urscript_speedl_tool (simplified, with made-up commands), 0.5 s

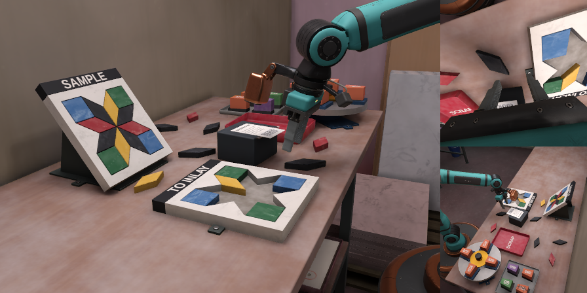R 156 290 835, -20 97 11, -50 0 -87, 54. Camera 367, -1 34 94, 100 3 0

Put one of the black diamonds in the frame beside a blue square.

speedl(in_tool([0.044, -0.058, 0.039, -0.08, -0.08, -0.27]), a=5)
rq_move(131)
